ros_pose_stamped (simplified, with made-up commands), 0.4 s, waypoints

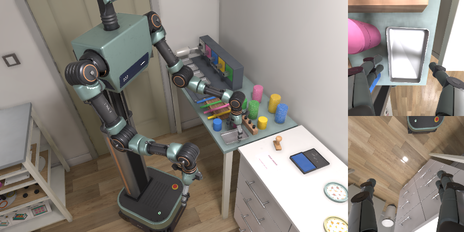R 508 -247 989, 0 0 -100, 0 100 0, 126, tips 0 -75 146, 12 74 147, -12 74 147. L 539 253 888, 0 0 -100, 71 -71 0, 100, tips 0 59 146, 12 -58 147, -12 -57 147. Base. Camera 828 -782 1976, -42 62 -66, 87 47 -10
right_pose: {position: {x: 0.5085, y: -0.2467, z: 0.9885}, orientation: {x: 0.000, y: -1.000, z: 0.000, w: 0.001}}
right_gripper: {position: 0.1261}
right_thumb: {thumb_x: 0.0000, thumb_y: -0.0749, thumb_z: 0.1456}
right_index: {index_x: 0.0115, index_y: 0.0737, index_z: 0.1467}
right_middle: {middle_x: -0.0115, middle_y: 0.0737, middle_z: 0.1467}
left_pose: {position: {x: 0.5394, y: 0.2529, z: 0.8878}, orientation: {x: -0.924, y: -0.381, z: 0.001, w: 0.002}}
left_gripper: {position: 0.0997}
left_thumb: {thumb_x: 0.0000, thumb_y: 0.0593, thumb_z: 0.1459}
left_index: {index_x: 0.0115, index_y: -0.0577, index_z: 0.1468}
left_middle: {middle_x: -0.0115, middle_y: -0.0573, middle_z: 0.1468}
base: {forward: 0.0000, left: 0.0000, turn_left: 0.000}

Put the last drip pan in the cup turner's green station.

right_pose: {position: {x: 0.5083, y: -0.2469, z: 0.9886}, orientation: {x: 0.000, y: -1.000, z: 0.001, w: 0.001}}
right_index: {index_x: 0.0115, index_y: 0.0736, index_z: 0.1468}
right_middle: {middle_x: -0.0115, middle_y: 0.0736, middle_z: 0.1468}
left_pose: {position: {x: 0.5388, y: 0.2535, z: 0.8649}, orientation: {x: -0.924, y: -0.382, z: -0.001, w: -0.002}}
left_gripper: {position: 0.0998}
left_thumb: {thumb_x: 0.0000, thumb_y: 0.0587, thumb_z: 0.1459}
left_index: {index_x: 0.0115, index_y: -0.0578, index_z: 0.1467}
left_middle: {middle_x: -0.0115, middle_y: -0.0569, middle_z: 0.1467}
base: {forward: -0.0001, left: -0.0001, turn_left: 0.000}
